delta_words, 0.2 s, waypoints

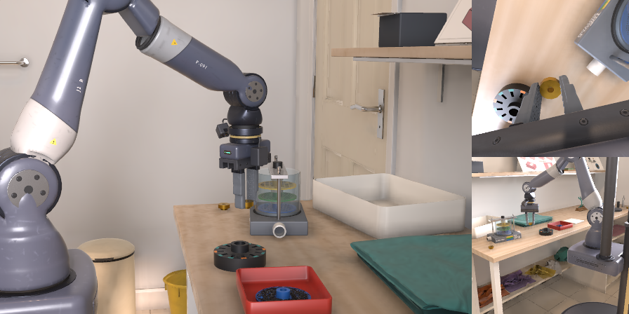R 20 298 1250, 1 100 0, 63 -1 78, 28. Camera 391, 0 16 99, 100 0 0

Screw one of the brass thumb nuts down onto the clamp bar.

R right 9 up 25 away 10 ccw 9 close 10
